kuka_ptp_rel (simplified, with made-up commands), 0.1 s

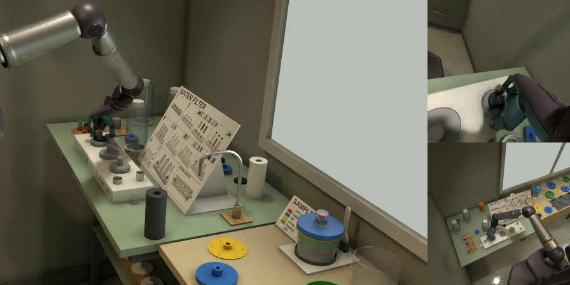R joints -6 71 27 69 10 57 -117, 502 286 68, 0 0 -100, -64 77 0, 24, tips 16 20 107, 17 73 108, 6 45 63, -10 42 57, -22 42 51. Torso joints 782. Base. Camera 12 -1437 744, 45 82 -35, 89 -45 8

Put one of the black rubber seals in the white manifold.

PTP_REL {A1 0.99, A2 -2.38, A3 0.38, A4 1.31, A5 0.92, A6 0.53, A7 0.54}
GRIP(28.1)
SET_thumb({thumb_x -0.3, thumb_y -3.4, thumb_z 0.0})
SET_index({index_x -0.1, index_y 2.2, index_z 0.1})
SET_middle({middle_x 0.0, middle_y -0.1, middle_z 1.0})
SET_little({little_x -0.4, little_y 0.0, little_z 1.1})
